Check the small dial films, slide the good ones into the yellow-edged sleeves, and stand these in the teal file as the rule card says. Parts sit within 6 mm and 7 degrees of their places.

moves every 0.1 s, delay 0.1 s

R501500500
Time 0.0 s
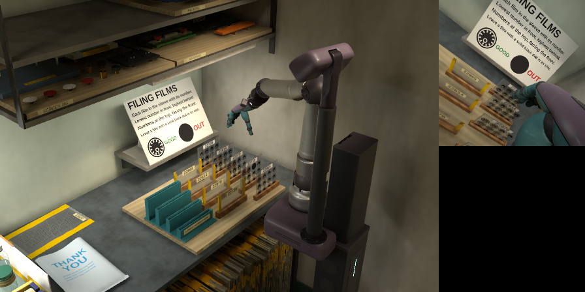C529 R519738719500600500424500565096t515488623i521606624m504606625r487607622l472604602e578659628

R501498500
R501493500e500494500
R501487500e500487500
R501480500e500479500
R501475500e500476499
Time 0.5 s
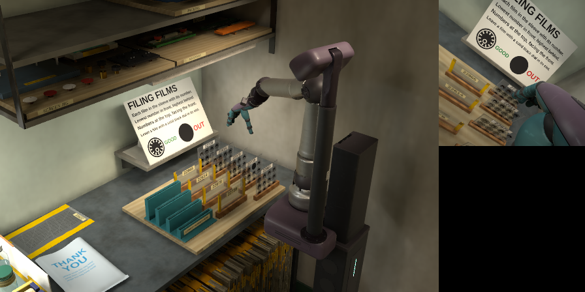C529 R519734719500600500424500565096t515488623i521606624m504606625r487607622l472604602e578655628

R501469500e499475497
R501470500e499475498
R501472500e500475499
R501474499e500475500
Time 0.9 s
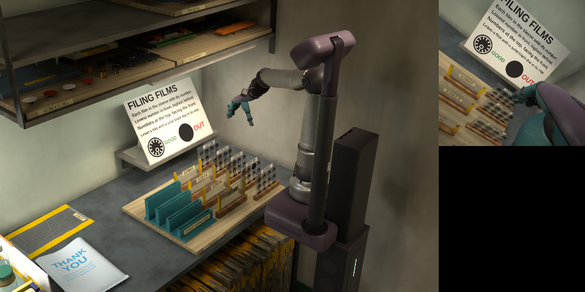C529 R519724720500600500424500565096t515488623i521606624m504606625r487607622l472604602e578647628

R501474499e500475500
R501474500e500475500
R501475500e500475501
R501475500e500475501
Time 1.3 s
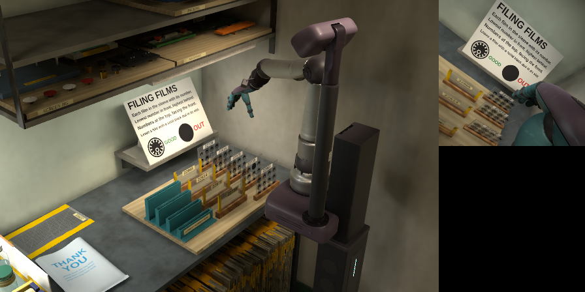C529 R519715719500600500424500565096t515488623i521606624m504606625r487607622l472604602e578638628

R501475500e500475500
R501475500e500475500
R501475500e500475500
R501475500e500475500
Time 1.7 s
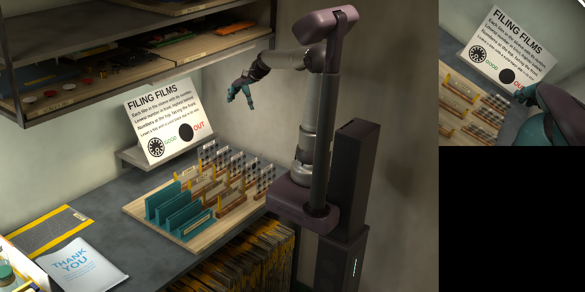C529 R519707719500600500424500565096t515488623i521606624m504606625r487607622l472604602e578629628

R501476500e500475500
R501476500e500475500
R501476500e501475501
R501478499e501475501
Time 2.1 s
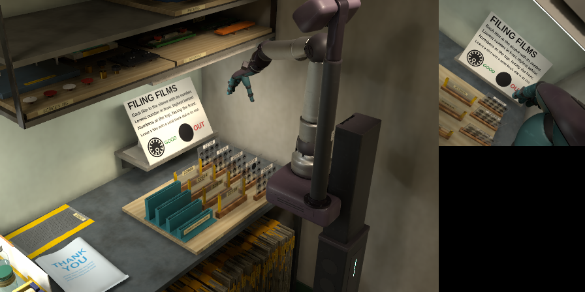C529 R519698720500600500424500565096t515488623i521606624m504606625r487607622l472604602e578620628

R501483499e501477503
R501490500e501485502
hold
hold
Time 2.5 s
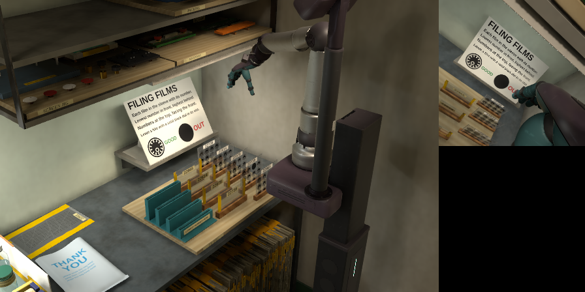C529 R519693719500600500424500565096t515488623i521606624m504606625r487607622l472604602e578614629

hold
hold
Rr500497501
Ri501500500m501500500r500476499l501488505
Ri502500500m502500500r501442481l505457504
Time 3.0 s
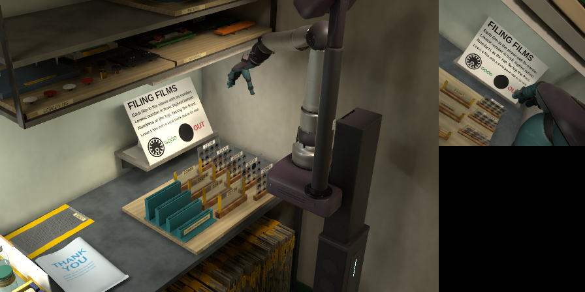C529 R519693719500600500424500565096t515488623i521606624m504606625r487600623l472602604e578614628

Rr502439455l507437481
Rr502461450l505449456
Ri501500500l503477457
Rr501499488
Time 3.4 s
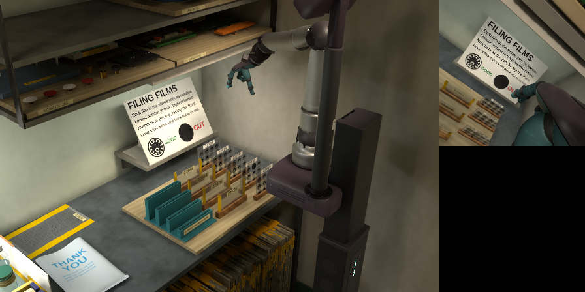C529 R519693719500600500424500565096t515488623i523606624m506606625r489540573l478537569e578614628

Rl500501491
R501502500500501500500t500508501i500489501m500492500r501501495l500501496
R501509503500504499500t500512501i500485501m500488500
R500520506501507498500t500514501i500487500m500488500
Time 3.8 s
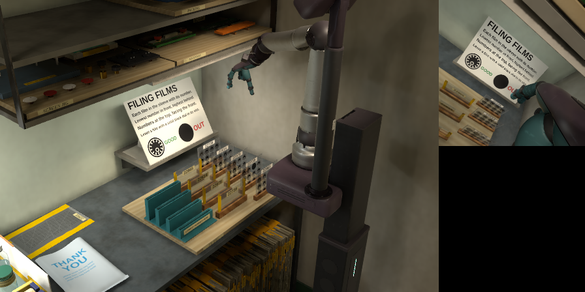C529 R519694720500600500425500566088t515495624i523595626m506599625r490540567l478539560e579614629

R500533512501509498500t500512500i500489500m500488500
R500543515502509498500t500513500i500488500m500488500
R500550518503507500500t500513500i500487500m500488500
R499552518503505501500t500513500i500488500m500488500
